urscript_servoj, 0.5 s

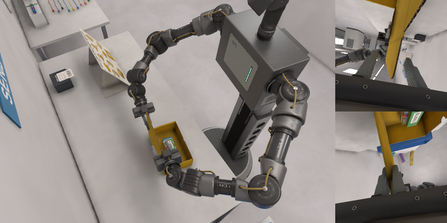R joints 57 28 -76 76 -36 27 42, 571 -21 180, 1 93 -37, -100 1 0, 7. L joints 75 46 -91 87 -26 39 56, 575 144 284, 1 -93 -38, 100 1 0, 56. Torso joints 903. Base. Camera 722 588 1289, -21 -50 -84, -92 38 0
servoj([1.0031, 0.4926, -1.3217, 1.3227, -0.6296, 0.4635, 0.7346]) # right
rq_move(238) # right
servoj([1.3125, 0.8070, -1.5937, 1.5241, -0.4600, 0.6848, 0.9727]) # left
rq_move(126) # left
set_torso([0.903])
set_base([0.000, 0.000, 0.0000])

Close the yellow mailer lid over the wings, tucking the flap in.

servoj([1.0010, 0.4927, -1.3204, 1.3198, -0.6275, 0.4639, 0.7348]) # right
rq_move(255) # right
servoj([1.2486, 0.9253, -1.5550, 1.3846, -0.4327, 0.7462, 0.9449]) # left
set_base([0.000, 0.000, -0.0005])
